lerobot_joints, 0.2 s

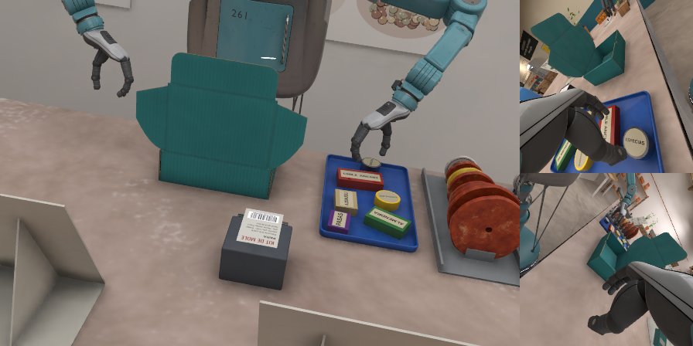R joints 29 72 -26 115 94 -61 -55, 427 -302 141, 20 -4 -98, 21 98 0, 54, tips 15 12 124, 21 81 125, 4 81 125. L joints 40 86 -60 113 100 -33 -43, 399 350 70, 5 2 -100, -58 81 -2, 66, tips 15 -6 124, 21 -87 125, 4 -88 125. Torso joints 296. Base. Camera 1772 187 747, -87 -6 -50, -14 98 12
{"right_j1.pos": 28.6, "right_j2.pos": 71.7, "right_j3.pos": -25.5, "right_j4.pos": 115.4, "right_j5.pos": 94.2, "right_j6.pos": -61.4, "right_j7.pos": -54.6, "right_grip.pos": 57, "right_thumb_x.pos": 15.1, "right_thumb_y.pos": 12.0, "right_thumb_z.pos": 124.2, "right_index_x.pos": 20.9, "right_index_y.pos": 81.3, "right_index_z.pos": 125.5, "right_middle_x.pos": 4.4, "right_middle_y.pos": 81.3, "right_middle_z.pos": 125.3, "left_j1.pos": 40.3, "left_j2.pos": 85.7, "left_j3.pos": -60.2, "left_j4.pos": 112.7, "left_j5.pos": 99.6, "left_j6.pos": -32.5, "left_j7.pos": -43.0, "left_grip.pos": 69, "left_thumb_x.pos": 15.4, "left_thumb_y.pos": -6.3, "left_thumb_z.pos": 124.2, "left_index_x.pos": 21.1, "left_index_y.pos": -87.2, "left_index_z.pos": 125.4, "left_middle_x.pos": 4.4, "left_middle_y.pos": -87.7, "left_middle_z.pos": 125.2, "t1.pos": 296.0, "forward.pos": 0.0, "left.pos": 0.0, "turn_left.pos": 0.0}

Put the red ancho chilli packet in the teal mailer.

{"right_j1.pos": 28.6, "right_j2.pos": 71.7, "right_j3.pos": -25.6, "right_j4.pos": 115.3, "right_j5.pos": 94.2, "right_j6.pos": -61.5, "right_j7.pos": -54.6, "right_grip.pos": 57, "right_thumb_x.pos": 15.3, "right_thumb_y.pos": 12.1, "right_thumb_z.pos": 124.1, "right_index_x.pos": 20.9, "right_index_y.pos": 81.5, "right_index_z.pos": 125.5, "right_middle_x.pos": 4.4, "right_middle_y.pos": 81.5, "right_middle_z.pos": 125.3, "left_j1.pos": 40.3, "left_j2.pos": 85.7, "left_j3.pos": -60.7, "left_j4.pos": 115.5, "left_j5.pos": 84.9, "left_j6.pos": -29.4, "left_j7.pos": -21.1, "left_grip.pos": 69, "left_thumb_x.pos": 15.5, "left_thumb_y.pos": -5.9, "left_thumb_z.pos": 124.2, "left_index_x.pos": 21.1, "left_index_y.pos": -87.4, "left_index_z.pos": 125.4, "left_middle_x.pos": 4.3, "left_middle_y.pos": -88.0, "left_middle_z.pos": 125.2, "t1.pos": 296.0, "forward.pos": -0.2, "left.pos": -0.2, "turn_left.pos": 0.0}
